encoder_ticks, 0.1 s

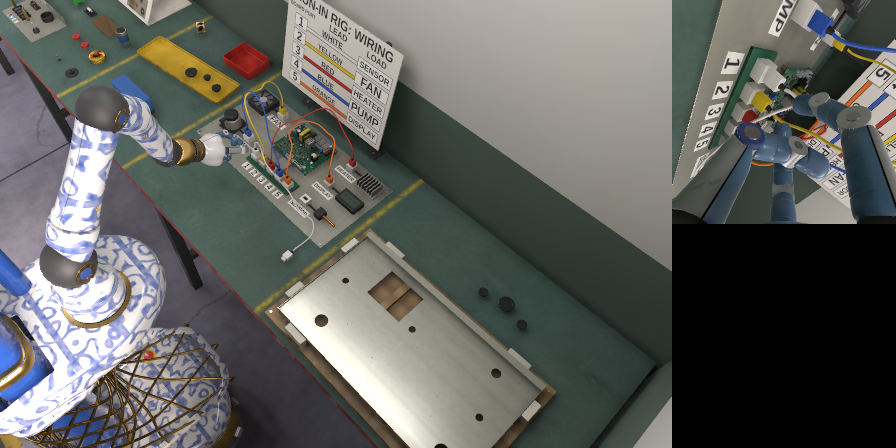R joints -12 34 13 126 38 -42 -23, 598 139 906, 82 -2 -57, 57 0 82, 28, tips 0 28 102, 17 8 147, -17 8 146. Torso joints 521. Base. Camera 64 -827 2118, 38 41 -83, 73 -69 0
1907,2440,2193,3485,2479,1571,1789,28,0,28,102,17,8,147,-17,8,146,521,0,0,2048

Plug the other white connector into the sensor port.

1898,2335,2191,3551,2518,1596,1766,27,0,28,103,17,9,147,-15,8,147,521,0,0,2048
